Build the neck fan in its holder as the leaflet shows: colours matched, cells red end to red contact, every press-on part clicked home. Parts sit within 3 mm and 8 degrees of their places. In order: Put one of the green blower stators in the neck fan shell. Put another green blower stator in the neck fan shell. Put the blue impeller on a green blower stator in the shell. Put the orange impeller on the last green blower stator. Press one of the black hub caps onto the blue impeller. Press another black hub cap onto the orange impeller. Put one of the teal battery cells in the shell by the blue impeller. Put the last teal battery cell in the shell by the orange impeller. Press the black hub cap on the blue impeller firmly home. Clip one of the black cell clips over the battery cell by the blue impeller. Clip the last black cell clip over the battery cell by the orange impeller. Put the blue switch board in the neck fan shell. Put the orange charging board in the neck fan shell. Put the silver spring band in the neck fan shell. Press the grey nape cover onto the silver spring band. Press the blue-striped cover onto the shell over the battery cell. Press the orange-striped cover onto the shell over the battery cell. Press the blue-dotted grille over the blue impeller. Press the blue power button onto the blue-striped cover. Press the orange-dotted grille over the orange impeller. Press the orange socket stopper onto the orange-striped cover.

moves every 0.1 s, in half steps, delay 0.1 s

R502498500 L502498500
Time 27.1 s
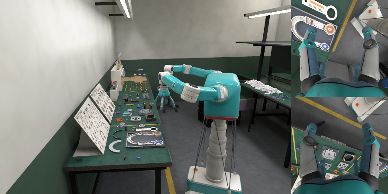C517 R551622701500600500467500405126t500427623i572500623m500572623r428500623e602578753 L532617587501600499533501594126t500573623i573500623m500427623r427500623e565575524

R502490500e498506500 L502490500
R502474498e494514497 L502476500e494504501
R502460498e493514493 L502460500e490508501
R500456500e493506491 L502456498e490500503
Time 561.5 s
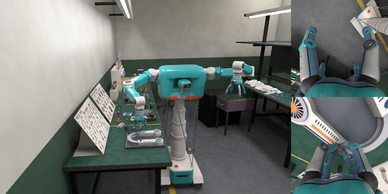C517 R488660581500600499400500494011t500489623i512500623m500513623r488500623e463595650 L676607629501600501400501496126t500573623i573500623m500427623r427500623e722575680

hold
hold
R498498502502500500500
R496500504
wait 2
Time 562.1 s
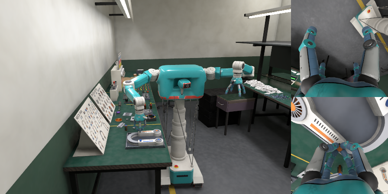C517 R487661581500600500400500494011t500489623i512500623m500513623r488500623e464595649 L676607629501600501400501496126t500573623i573500623m500427623r427500623e722575680

R500500502
R500506502
R500510502
R500508502
R500506502
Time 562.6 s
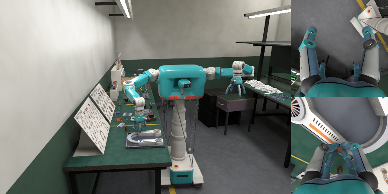C517 R487662581500600500400500494011t500489623i512500623m500513623r488500623e464596649 L676607629501600501400501496126t500573623i573500623m500427623r427500623e722575680

R500504502
R500502502
R500500502
hold
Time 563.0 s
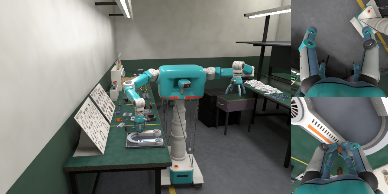C517 R487663581500600500400500494011t500489623i512500623m500513623r488500623e464597650 L676607629501600501400501496126t500573623i573500623m500427623r427500623e722575680

hold
Rt500502499i498500499m500497499r503500499
R500498500t500499500i499500500m500499500r501500500
R500496500t500498500i501500500m500502500r498500500
R500492502t500497500i503500500m500503500r497500500
R500484502t500497500i503500500m500504500r496500500
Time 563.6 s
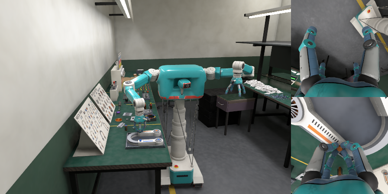C517 R487663581500600500400500494014t500487623i513500623m500514623r486500624e464596649 L676607629501600501400501496126t500573623i573500623m500427623r427500623e722575680

R500474502i503500500
R500468502t500498500i501500500m500501500r499500500
R500466502m500499500
R500470502
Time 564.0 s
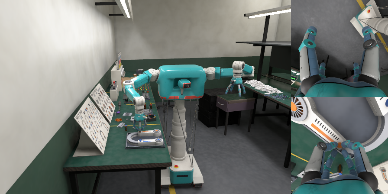C517 R487658581500600500400500494019t500484623i516500623m500517623r484500624e463594650 L676607629501600501400501496126t500573623i573500623m500427623r427500623e722575680

R500476502
R500484502502500500500
R500490500
R502494500
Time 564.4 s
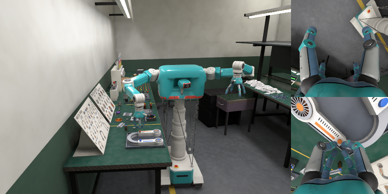C517 R487654581500600501400500494019t500484623i516500623m500516623r484500624e463592649 L676607629501600501400501496126t500573623i573500623m500427623r427500623e722575680

hold
R500496502
hold
hold
R500502502t500506500i495500500m500494500r506500500
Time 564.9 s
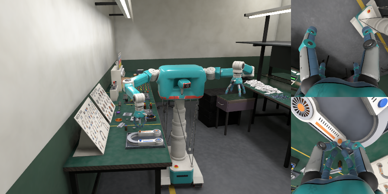C517 R487654581500600501400500494019t500484623i516500623m500516623r484500624e463592649 L676607629501600501400501496126t500573623i573500623m500427623r427500623e722575680

R498506502
R498508502t500506500i495500500m500494500r506500500
R500508502t500506499i494500499m500494499r507500499
R500510502t500506500i494500500m500494500r506500500
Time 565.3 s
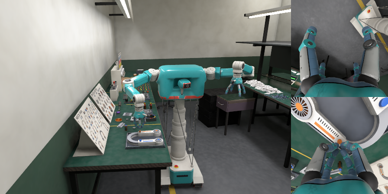C517 R487656581500600501400500494007t500490624i511500623m500510624r489500624e463593649 L676607629501600501400501496126t500573623i573500623m500427623r427500623e722575680

R498510502t500505500i495500500m500494500r506500500
R498508502t500505499i494500499m500494499r506500499
R500508502t500505498i494500497m500493497r507500497
R500508502t500507497i491500496m500491495r510500495
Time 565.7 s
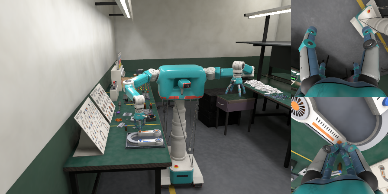C517 R487659581500600501400500494000t500493624i508500624m500507625r492500625e463594649 L676607629501600501400501496126t500573623i573500623m500427623r427500623e722575680

R500508500
R500506500i492500496
R500506502i492500496
R500506502
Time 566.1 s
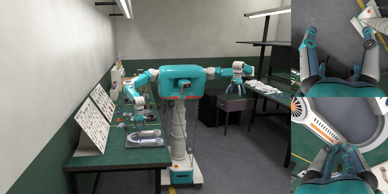C517 R487660581500600501400500494000t500494625i508500624m500507624r493500625e464595649 L676607629501600501400501496126t500573623i573500623m500427623r427500623e722575680

R500504502
Rt500509495i488500494m500488494r513500493
hold
hold
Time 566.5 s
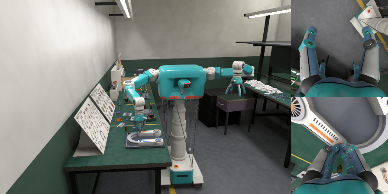C517 R487661581500600501400500494000t500494624i507500624m500506625r493500625e464595649 L676607629501600501400501496126t500573623i573500623m500427623r427500623e722575680

R500506502
R500512502m500488493
R500516502
R500518502
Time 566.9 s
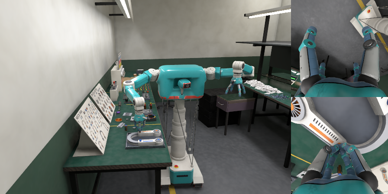C517 R487661581500600500400500494000t500494624i507500624m500506625r493500625e464596649 L676607629501600501400501496126t500573623i573500623m500427623r427500623e722575680

R500520502i488500493m500487493r514500492
R500522502t500510494i486500492m500486492r515500491
Rt500511494i485500491m500485491r517500490
Rt500508496i488500494m500488494r513500493
Rt500509495i487500493m500487493r514500492
